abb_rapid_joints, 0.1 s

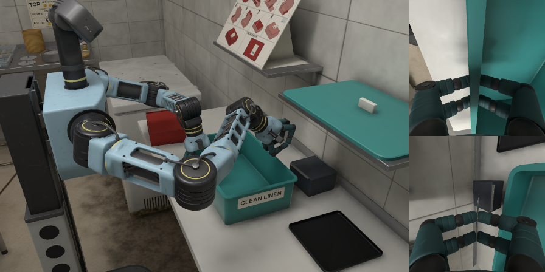R joints 78 51 -74 103 45 -66 -126, 647 -208 1053, 76 4 -64, -64 -3 -77, 0, tips 19 -5 108, 19 6 107, -19 6 107, -19 -6 107. L joints 68 9 -76 101 -117 91 87, 404 -91 936, 14 -21 -97, 99 4 13, 0, tips 18 7 109, 19 -9 108, -19 -9 109, -19 8 109. Torso joints 698. Base. Camera 86 -1005 1602, 29 82 -48, 94 -34 -1
T_ROB_R: MoveAbsJ [78.3,50.5,-73.8,102.9,45.5,-65.7,-126.2], vmax, fine, tool0;
T_ROB_R: g_MoveTo 0.0;
T_ROB_R: Set_thumb [18.6,-5.3,107.6];
T_ROB_R: Set_index [18.6,6.4,107.4];
T_ROB_R: Set_middle [-18.6,5.5,107.5];
T_ROB_R: Set_ring [-18.6,-6.5,107.5];
T_ROB_L: MoveAbsJ [68.2,9.2,-76.4,101.1,-117.1,90.6,87.3], vmax, fine, tool0;
T_ROB_L: g_MoveTo 0.0;
T_ROB_L: Set_thumb [18.5,7.3,109.2];
T_ROB_L: Set_index [18.6,-8.7,108.5];
T_ROB_L: Set_middle [-18.6,-8.8,109.0];
T_ROB_L: Set_ring [-18.6,7.6,108.8];
Set_torso [697.9];
Set_base [0.0,0.0,0.0];

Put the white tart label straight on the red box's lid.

T_ROB_R: g_MoveTo 0.2;
T_ROB_R: Set_thumb [18.6,-1.5,105.0];
T_ROB_R: Set_index [18.6,2.1,104.6];
T_ROB_R: Set_middle [-18.6,0.8,104.1];
T_ROB_R: Set_ring [-18.6,-1.4,103.7];
T_ROB_L: MoveAbsJ [68.2,9.2,-76.4,101.3,-117.1,90.7,87.5], vmax, fine, tool0;
T_ROB_L: g_MoveTo 10.6;
T_ROB_L: Set_thumb [18.5,15.5,109.2];
T_ROB_L: Set_index [18.6,-15.7,108.5];
T_ROB_L: Set_middle [-18.6,-15.8,108.9];
T_ROB_L: Set_ring [-18.6,15.3,108.8];
